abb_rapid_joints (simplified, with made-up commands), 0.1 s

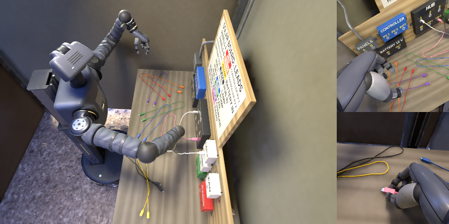R joints 95 32 -128 83 -53 94 76, 407 -266 14, -22 -46 -86, -89 45 -1, 0, tips 16 36 124, 17 59 126, 6 44 70, -10 40 62, -21 39 56. L joints 67 70 -15 121 -78 102 -140, 387 286 363, -7 -25 -97, -96 27 0, 24, tips 15 -20 125, 16 -74 126, 6 -44 74, -10 -41 66, -21 -39 60. Torso joints 634. Base. Camera 371 -689 1116, 12 55 -83, 99 -15 5
T_ROB_R: MoveAbsJ [95.0,31.6,-128.3,82.9,-52.8,94.3,76.4], v10, fine, tool0;
T_ROB_R: g_MoveTo 0.0;
T_ROB_R: Set_thumb [15.8,36.4,123.9];
T_ROB_R: Set_index [16.9,58.5,125.8];
T_ROB_R: Set_middle [6.1,43.5,70.2];
T_ROB_R: Set_ring [-9.6,39.9,62.4];
T_ROB_R: Set_little [-20.8,39.4,55.9];
T_ROB_L: MoveAbsJ [67.4,70.1,-14.6,120.9,-77.9,101.7,-140.3], v10, fine, tool0;
T_ROB_L: g_MoveTo 24.1;
T_ROB_L: Set_thumb [15.4,-19.7,124.7];
T_ROB_L: Set_index [15.6,-73.8,125.8];
T_ROB_L: Set_middle [6.5,-43.9,74.1];
T_ROB_L: Set_ring [-9.9,-40.6,65.5];
T_ROB_L: Set_little [-21.4,-38.7,59.9];
Set_torso [633.8];
Set_base [0.0,0.0,0.0];

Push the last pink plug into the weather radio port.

T_ROB_R: MoveAbsJ [95.9,31.4,-127.9,83.1,-52.2,95.1,76.9], v40, fine, tool0;
T_ROB_R: Set_thumb [18.8,66.5,108.7];
T_ROB_R: Set_index [21.7,27.0,108.5];
T_ROB_R: Set_middle [6.1,43.5,67.2];
T_ROB_R: Set_ring [-9.5,39.9,59.4];
T_ROB_R: Set_little [-20.4,40.1,54.5];
T_ROB_L: g_MoveTo 24.3;
T_ROB_L: Set_thumb [15.3,-18.9,124.7];
T_ROB_L: Set_index [15.5,-73.7,125.8];
T_ROB_L: Set_middle [6.5,-43.9,74.2];
T_ROB_L: Set_ring [-9.9,-40.7,65.2];
T_ROB_L: Set_little [-21.2,-38.7,59.9];
